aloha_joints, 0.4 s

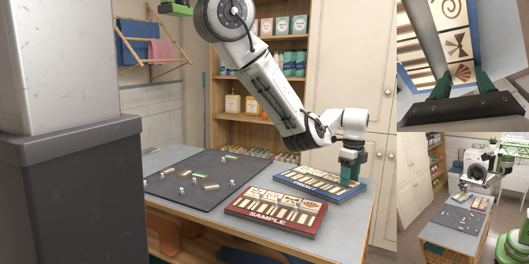R joints 41 35 -43 67 23 -94 107, 849 -229 35, 0 0 -100, 95 -33 0, 55. Torso joints 601. Base. Camera -271 -338 472, 80 55 -24, 56 -83 -2
[0.720, 0.608, -0.747, 1.168, 0.400, -1.638, 1.861, 0.59, 0.601, 0.000, 0.000, 0.000]

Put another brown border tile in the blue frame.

[0.720, 0.606, -0.748, 1.170, 0.396, -1.637, 1.862, 0.75, 0.600, 0.000, 0.000, 0.000]
